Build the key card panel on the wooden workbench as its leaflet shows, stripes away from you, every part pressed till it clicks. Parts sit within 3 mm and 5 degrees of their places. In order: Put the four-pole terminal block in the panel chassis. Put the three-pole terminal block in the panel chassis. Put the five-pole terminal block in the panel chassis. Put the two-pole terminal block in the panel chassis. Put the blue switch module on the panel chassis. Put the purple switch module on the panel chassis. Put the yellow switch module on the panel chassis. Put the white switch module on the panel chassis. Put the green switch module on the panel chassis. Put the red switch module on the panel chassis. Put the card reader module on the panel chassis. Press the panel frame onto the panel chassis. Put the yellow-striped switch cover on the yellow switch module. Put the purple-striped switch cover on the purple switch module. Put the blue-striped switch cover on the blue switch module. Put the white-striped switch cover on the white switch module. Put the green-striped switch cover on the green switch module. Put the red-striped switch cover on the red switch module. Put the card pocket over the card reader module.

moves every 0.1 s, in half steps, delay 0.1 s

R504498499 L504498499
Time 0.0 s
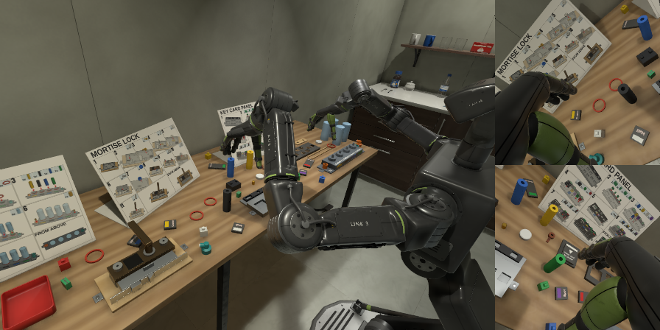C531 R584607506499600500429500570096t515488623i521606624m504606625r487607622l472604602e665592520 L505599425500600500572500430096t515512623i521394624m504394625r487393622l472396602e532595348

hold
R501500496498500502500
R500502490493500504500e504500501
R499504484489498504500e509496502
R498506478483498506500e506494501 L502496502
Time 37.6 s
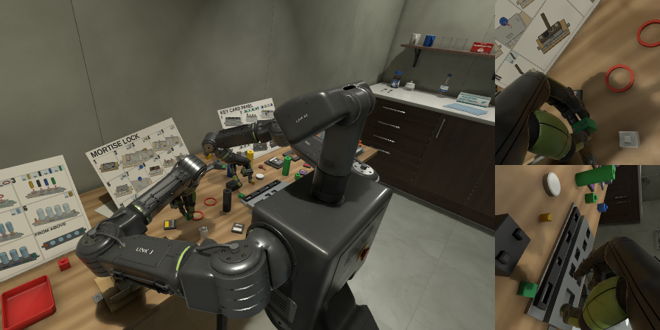C531 R508659484536582455578500563020t515522624i515572625m506543574r490540566l478539559e539592466 L460656425515598485570479432009t515465624i524442625m506442625r490457556l478459551e434619349

R500496498500488500500 L489494486503500504500
R499496496500474500500 L478492472507500507500
R497494495500456498500e499476494 L467488458510500510500
R496494493498444498500 L457486448513498512500
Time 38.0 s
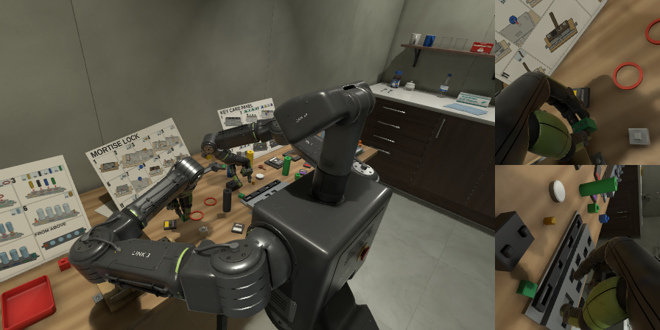C531 R508659484545581463564500577020t515522624i515572625m506543574r490540566l478539559e539589466 L455654420510599490571486431009t515465624i524442625m506442625r490457556l478459551e432618341

R496492493498440498500 L456486446513498512500
R498494492500438498500 L461488451511500512500
R498494492500436498500e510466498 L470490463508500511500
R499494494499436496500e514462497 L479492476507500507500
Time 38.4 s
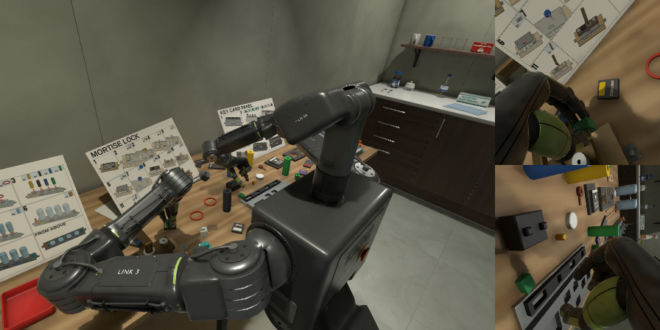C531 R507658483559580487521500598020t515522624i515572625m506543574r490540566l478539559e542581466 L446652410502600498572498430009t515465624i524442625m506442625r490457556l478459551e429618326

R501494494499438496500 L489496486
R500496492500438498500
R502496491500436498500e535482513
R503494493500438498500e543498522
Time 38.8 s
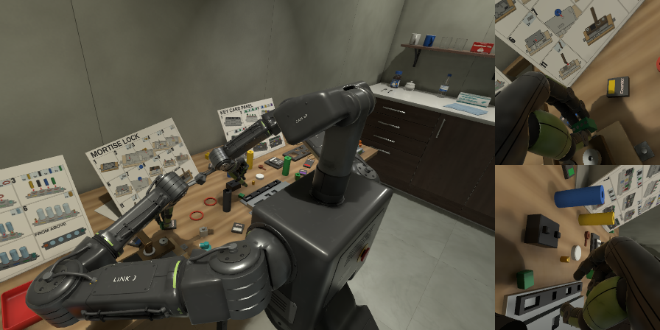C531 R507657483560578517472500596020t515522624i515572625m506543574r490540566l478539559e547575467 L444652408500600500572500430009t515465624i524442625m506442625r490457556l478459551e429618323

R503494493500438498500e555510530
R505496493502438498500e564522534
R505496493502438498500e570524533
R505496493502436500500e580532533
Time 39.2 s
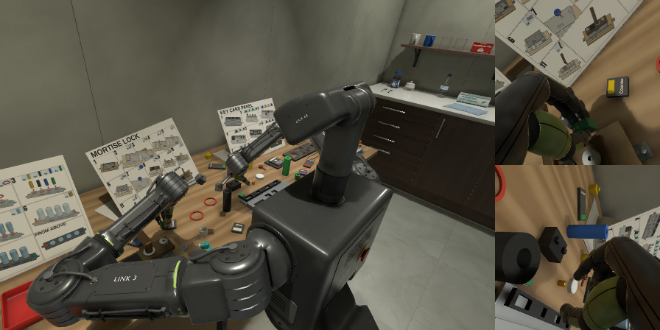C531 R507656483547577544431501572020t515522624i515572625m506543574r490540566l478539559e561579474 L444652408500600500572500430009t515465624i524442625m506442625r490457556l478459551e429618323

R507496494502436500500e587530527
R507496496502438500500e592528520
R505496495502438500500e599528515
R505494495502436500500e606536507
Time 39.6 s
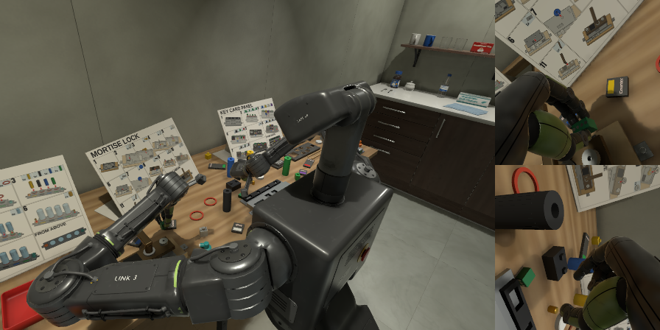C531 R507655482521575562405500532020t515522624i515572625m506543574r490540566l478539559e581585478 L444652408500600500572500430009t515465624i524442625m506442625r490457556l478459551e429618323

R507496496502436502500
R508496498502436502500e610532490
R506496499502436502500e598530482 Lt502481493
R506498501500436502500e585522477
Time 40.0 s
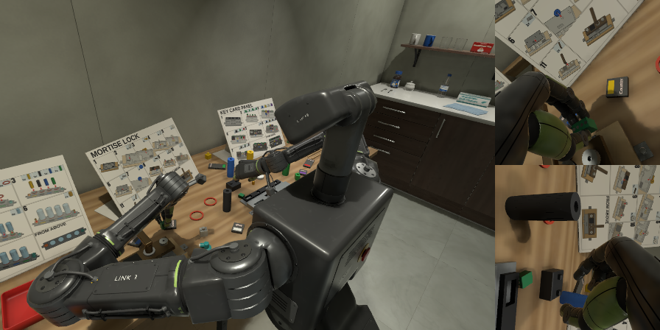C531 R506654482489573567401501483020t515522624i515572625m506543574r490540566l478539559e604592477 L445652408500600500572500430009t515465624i524442625m506442625r490457556l478459551e429618323

R507500503500440500500e567514478
R504500501500444502500
R502498502501456504500
R500498502500474502500
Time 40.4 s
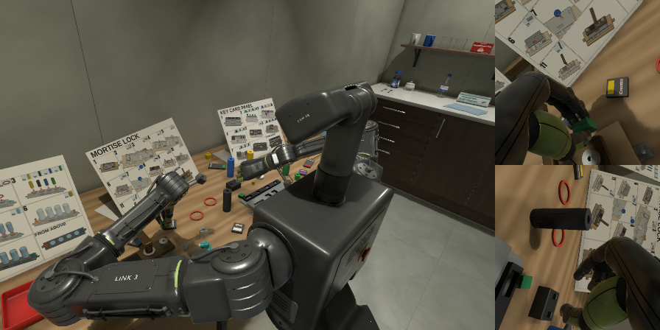C531 R507655482462572558417501445020t515522624i515572625m506543574r490540566l478539559e615592473 L445652408500600500572500430009t515465624i524442625m506442625r490457556l478459551e429618323

R500500500500482500500e496482499
R500500500500484500500
R502498498500484500500e492472500
R502498500500484502500
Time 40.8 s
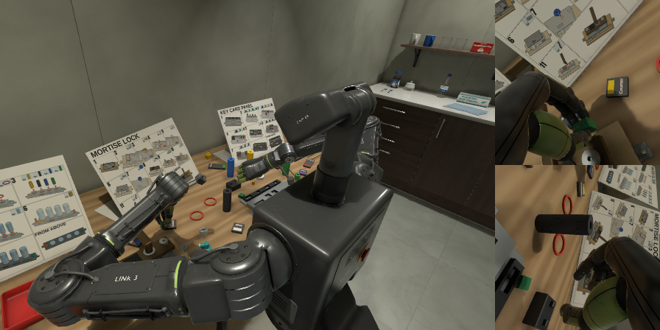C531 R506655482455572552424500434020t515522624i515572625m506543574r490540566l478539559e614587472 L445652408500600500572500430009t515465624i524442625m506442625r490457556l478459551e429618323

R501500504502484502500
R501500504502484500500
R504506499502476500500
R504512499502468502500
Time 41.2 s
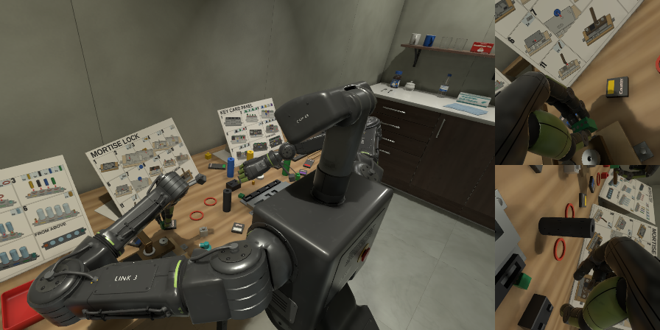C531 R506656483448572546435501424020t515522624i515572625m506543574r490540566l478539559e616592472 L445652408500600500572500430009t515465624i524442625m506442625r490457556l478459551e429618323

R504516499500466502500
R502524500500476502500
R500530498
R500520498
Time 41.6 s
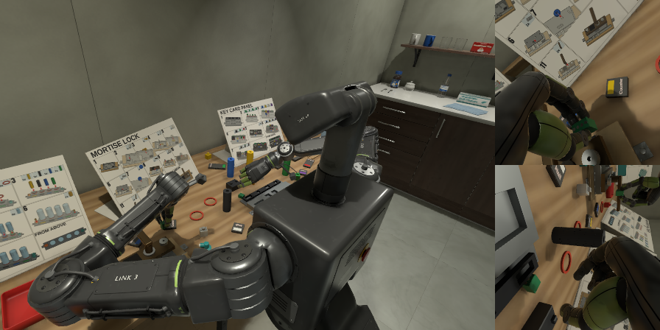C531 R506662483440571536448500414020t515522624i515572625m506543574r490540566l478539559e615599473 L445652408500600500572500430009t515465624i524442625m506442625r490457556l478459551e429618323

R500504498500498500500
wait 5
R500496498
hold
R500498498
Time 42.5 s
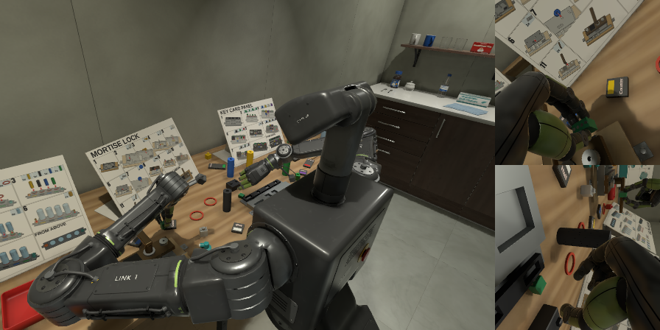C531 R506662483439571536449500414020t515522624i515572625m506543574r490540566l478539559e614599473 L445652408500600500572500430009t515465624i524442625m506442625r490457556l478459551e429618323

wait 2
R502500498
R502504498
R502508498
R502510498502500502500
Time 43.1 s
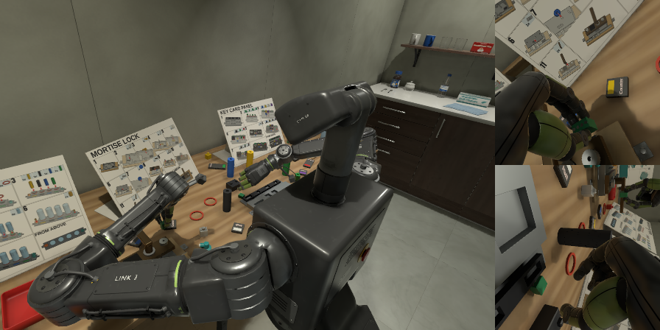C531 R506663483439571536449500414020t515522624i515572625m506543574r490540566l478539559e614600473 L445652408500600500572500430009t515465624i524442625m506442625r490457556l478459551e429618323

R502508498
R502508498
R502508500
R502510500
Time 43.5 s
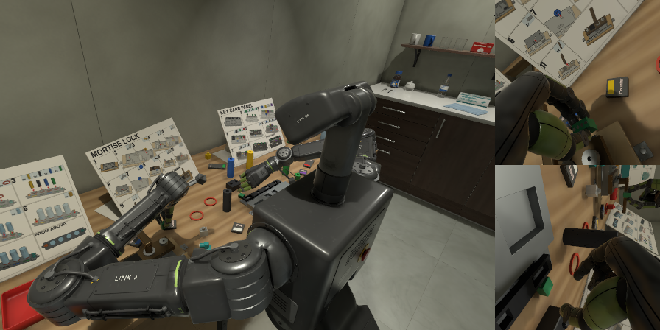C531 R506666483439570536449500414020t515522624i515572625m506543574r490540566l478539559e614601473 L445652408500600500572500430009t515465624i524442625m506442625r490457556l478459551e429618323

R502510498
R499508496
R500508498
R502508498500498500500
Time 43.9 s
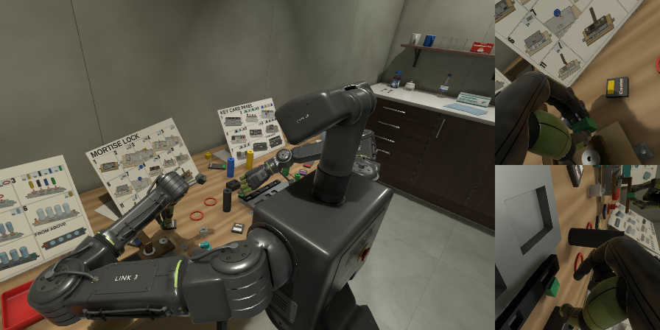C531 R507668483439571536449500414020t515522624i515572625m506543574r490540566l478539559e613602474 L445652408500600500572500430009t515465624i524442625m506442625r490457556l478459551e429618323

R502508498
R502510498
R500508498
R500508498
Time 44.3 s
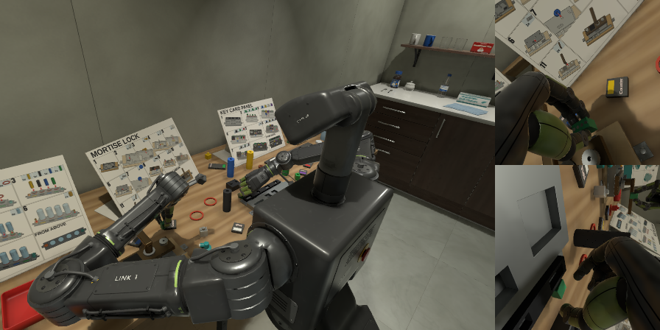C531 R507671483439571535450500413020t515522624i515572625m506543574r490540566l478539559e613603474 L445652408500600500572500430009t515465624i524442625m506442625r490457556l478459551e429618323

R502510498
R502510498
R500508498
R500508498
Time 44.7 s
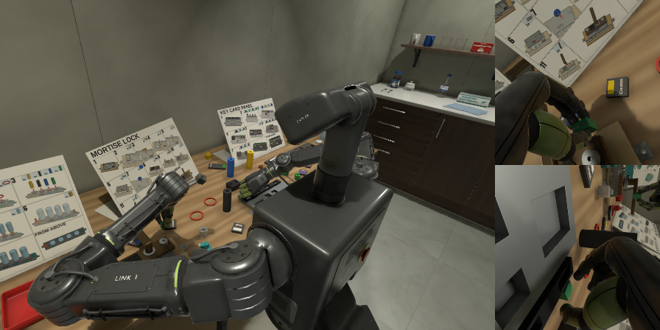C531 R507673483439571535450500413020t515522624i515572625m506543574r490540566l478539559e612605474 L445652408500600500572500430009t515465624i524442625m506442625r490457556l478459551e429618323

R500508498
R502508498
hold
R502500500
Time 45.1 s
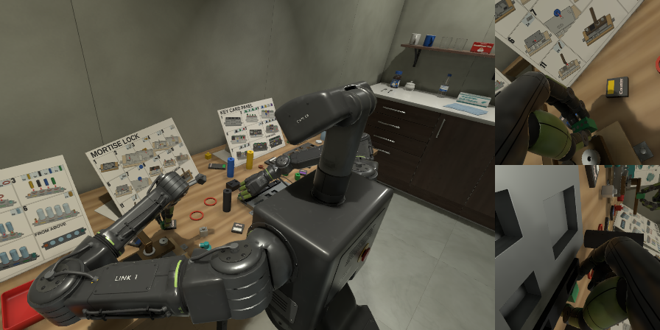C531 R507676483439571535450500413020t515522624i515572625m506543574r490540566l478539559e612606474 L445652408500600500572500430009t515465624i524442625m506442625r490457556l478459551e429618323

Rt500503500i500498500
R500498498t500511500i500490500
Ri500489500
Rt500510500i500489500
Rt501503499i501496499
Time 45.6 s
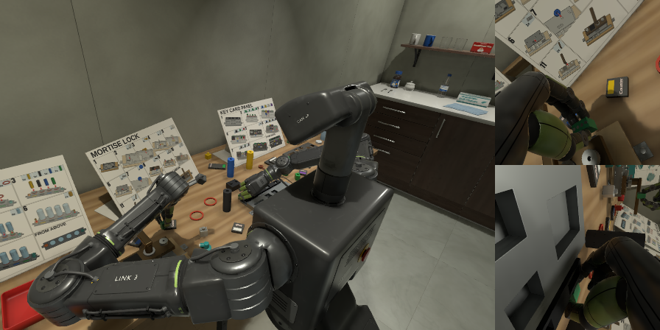C531 R507676483439571535450500413007t515531624i515564626m506543574r490540566l478539559e612606474 L445652408500600500572500430009t515465624i524442625m506442625r490457556l478459551e429618323

Rt501506498i501492497m500500497r500500497l501500498
Rt501508497i502490496
Rt501506498i501493498m500500497r500500497l501501497
Rm500500497r500500497
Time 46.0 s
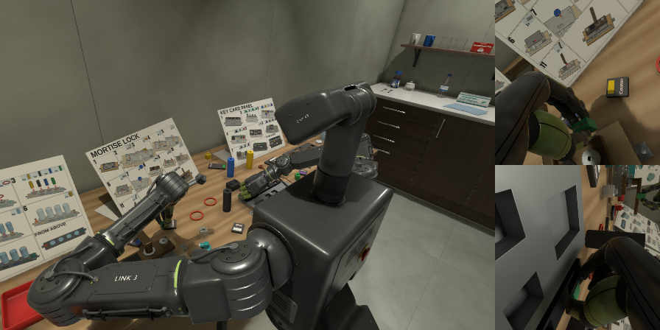C531 R507676483439571536450500413005t515532624i516562625m506543572r490540563l479539557e612606474 L445652408500600500572500430009t515465624i524442625m506442625r490457556l478459551e429618323

Rm500500497l500500498
Rm500500497r500500497l500500498
hold
R502484498m500500497r500500497l500501498
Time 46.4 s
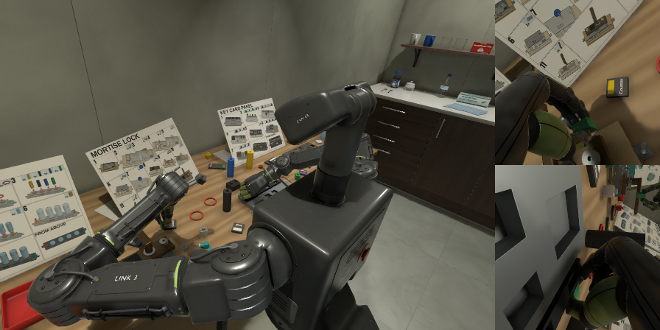C531 R507676483439571536450500413006t515532623i515563625m506544568r491540560l479540554e612606474 L445652408500600500572500430009t515465624i524442625m506442625r490457556l478459551e429618323

R502466498
R498444498500502498500t500507499i501492498m500500497r499501498l500501498
R489430498497506496500
R467442500489516486500t500508498m500501498r500501499l500501498
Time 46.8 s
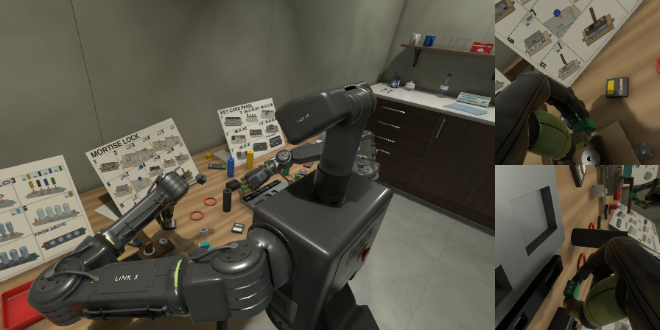C531 R506665483440572536448500415006t515532624i515562625m507544565r490541557l478541552e614601474 L445652408500600500572500430009t515465624i524442625m506442625r490457556l478459551e429618323

R442462504480528473500
R426476509475538466500t501509498i501492498m500501499r500501499
R422488510471542467500t501510497i501490497
R424494509467544470500t502512497i502488497r499501499
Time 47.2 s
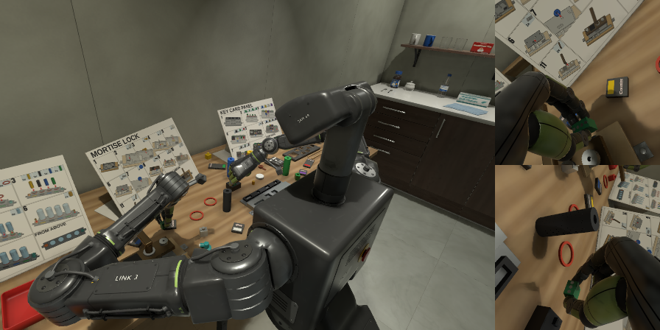C531 R492661485468589533428500431006t515533624i515562625m507545563r490542556l478542551e593589478 L444652409500600500572500430009t515465624i524442625m506442625r490457556l478459551e429618323

R426496507465544470500t501514496i502486496r499501499
R427498503462542475500t502516495i503484495e395496495
R430500498461542479500t502517494i503482493r500501500e409516492
R435502491460542482500t502519493i503480492e418520488
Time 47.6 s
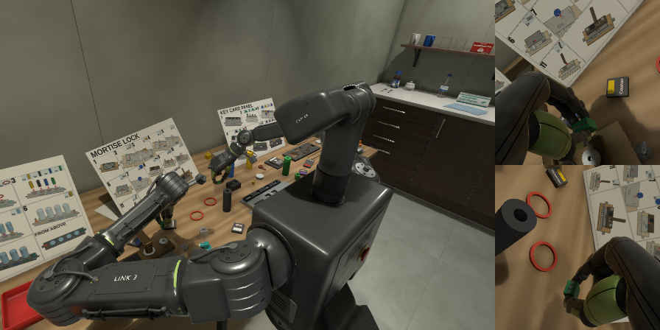C531 R477661485494599512409500458005t515533624i516562625m507545563r490543556l478542551e570587478 L444652408500600500572500430009t515465624i524442625m506442625r490457556l478459551e429618323

R438502484458542484500t502513496i502486495m500500499e428530486
R442502477457542488500t501508498i501492498e442538487
R447504470458544492500e455538489
R452502465456544497500e472538491
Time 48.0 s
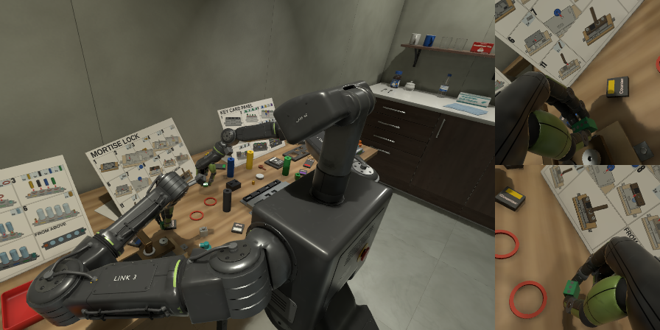C531 R464662479503598478401500489006t515533624i515562625m507545562r490543556l478542551e556594475 L444652408500600500572500430009t515465624i524442625m506442625r490457556l478459551e429618323

R457504458455542501500e481540496
R458506453456542505500t501510497i502489497e493544497
R459510449456542507500t501508497i502491497
R464516452459540510500t501509497i502490497
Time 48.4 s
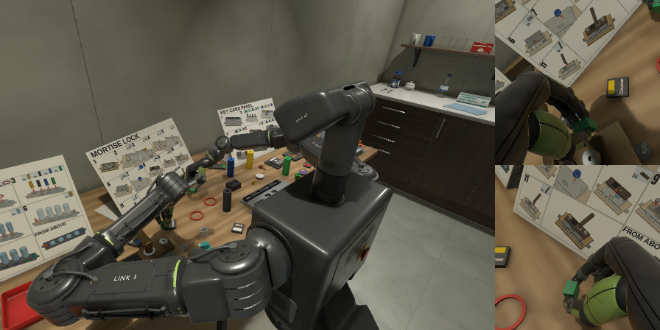C531 R453664468489584447402500521006t515533624i516562625m507545562r490543556l478542551e554603475 L444652408500600500572500430009t515465624i524442625m506442625r490457556l478459551e429618323

R466524454464536511500i501491497e505552497
R477530468473526509500t501510497i501491497
R491534484487514507500t501512496i501489496
R499526494t501510497i501491497
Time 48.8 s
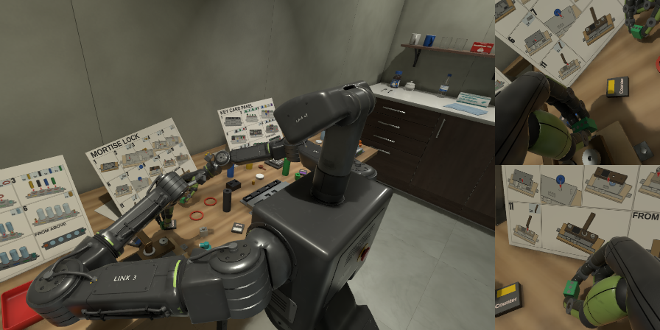C531 R447670461472571436408500540006t515533624i516562625m507545562r490543556l478542551e555613474 L444652408500600500572500430009t515465624i524442625m506442625r490457556l478459551e429618323

Rt501508498i501492498
R502500500500500500500
hold
hold
hold
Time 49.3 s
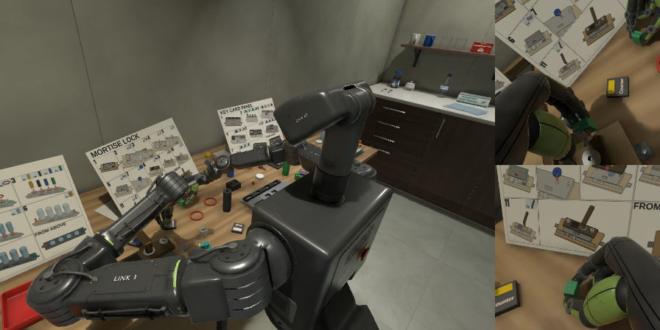C531 R447672461472571435409500540006t515532624i515562625m507545562r490543556l478542551e555614473 L444652408500600500572500430009t515465624i524442625m506442625r490457556l478459551e429618323

hold
hold
Lt502482494i498512496
hold
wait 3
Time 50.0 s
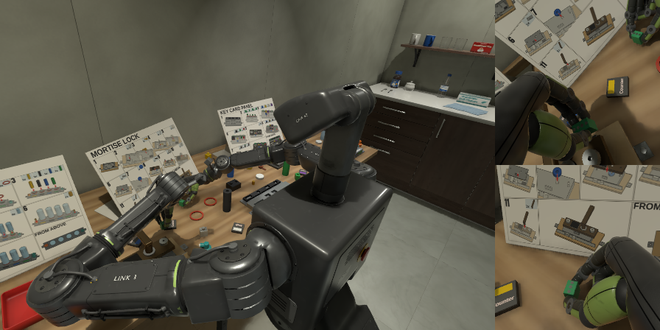C531 R447672461472571435409500540006t515532624i515562625m507545562r490543556l478542551e555614473 L444652408500600500572500430009t515466624i524443625m506442625r490457556l478459551e429618323

R502502500 Lt503480493i497510496m500508496
R502504498
R502504498
R502504500
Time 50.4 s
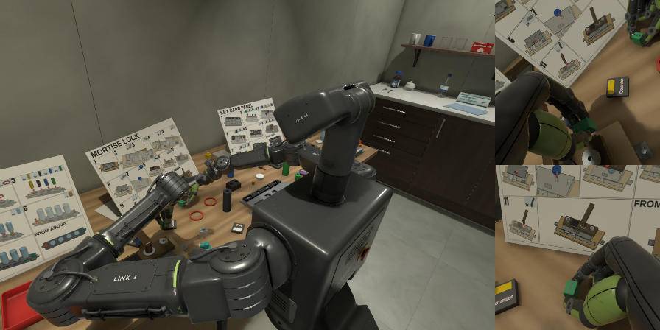C531 R447673461472571435409500540006t515532624i515562625m507545562r490543556l478542551e555615473 L444652408500600500572500430009t515466624i523442625m506442625r490457556l478459551e429618323

R502504500
R502504498
R502504498
R502504500
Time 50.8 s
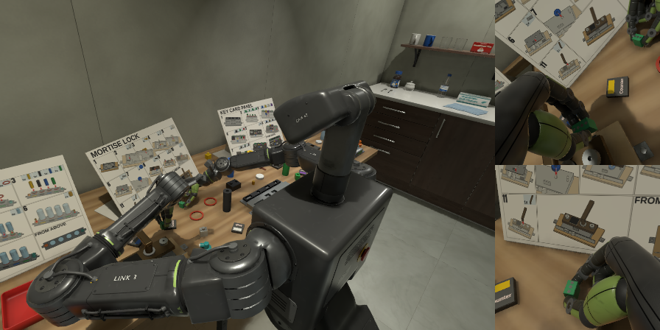C531 R447674461472571435409500541006t515532624i515562625m507545562r490543556l478542551e555616473 L444652408500600500572500430009t515466624i523442625m506442625r490457556l478459551e429618323

R502504500
R504506499
R502498500t500510497i501490497
R502496500t500511497i502489497
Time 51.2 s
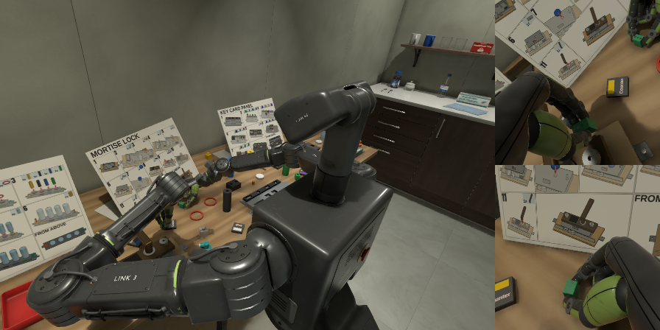C531 R447674461471571435409500540006t515532624i515562625m507545562r490543556l478542551e555617473 L444652408500600500572500430009t515466624i523442625m506442625r490457556l478459551e429618323

hold
hold
hold
hold
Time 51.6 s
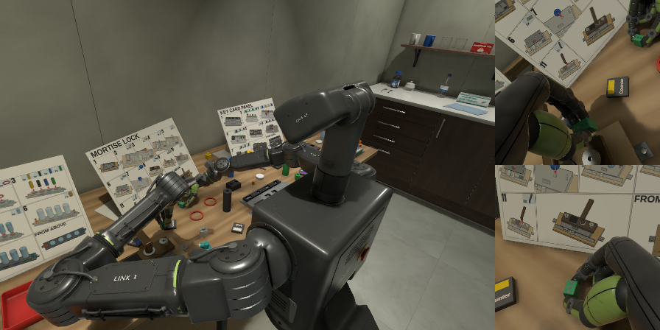C531 R447674461472571435409500541006t515532624i516563626m507545562r490543556l478542551e555617473 L444652408500600500572500430009t515466624i523442625m506442625r490457556l478459551e429618323

Rt501507498i501493498
Rt500502500i500498500
Rt500498500i500501500
Rt500496500i500503500
Rt500493500i500507500m500500501r500500501l500500501
R502498498t500491500i499509500m500499506r500497503l500498504
Ri499506500r500497504l500499503
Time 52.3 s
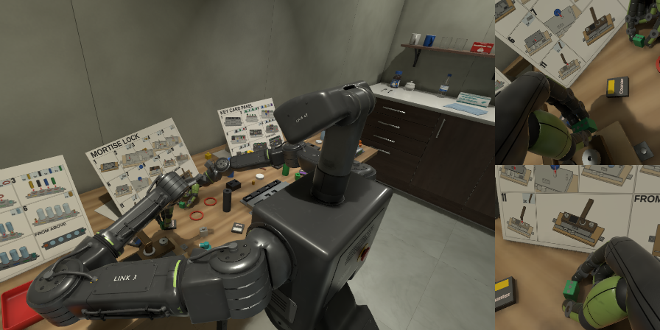C531 R447674461472571435409500541016t515525624i516569626m507544564r490542557l478541552e555617473 L444652408500600500572500430009t515466624i523442625m506442625r490457556l478459551e429618323

Rm500500506r500500505l501498505
Rm500500506r500500504l500500503
Rm500500506l500500503
Rm500499503r500500502l500500502
